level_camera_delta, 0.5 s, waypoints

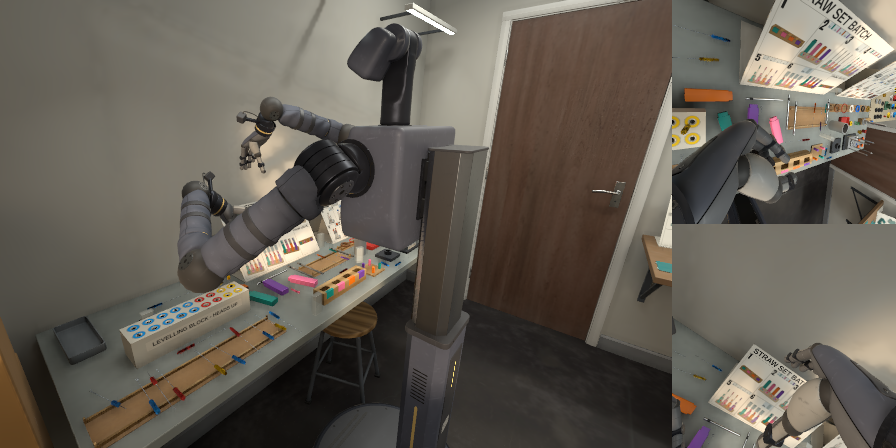R -293 165 1094, 0 100 0, -76 0 65, 96, tips 15 -12 123, 21 106 124, 4 106 125, -13 107 122, -28 104 102. L -245 315 972, 94 17 29, 29 -84 -45, 6, tips 15 -32 124, 16 -62 126, 6 -44 74, -10 -40 66, -21 -39 59. Base. Camera 603, 0 32 95, 100 -1 0

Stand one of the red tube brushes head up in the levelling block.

R500500500 L539544464437520524500t500500500i499500500m500500499r500500500l499500500
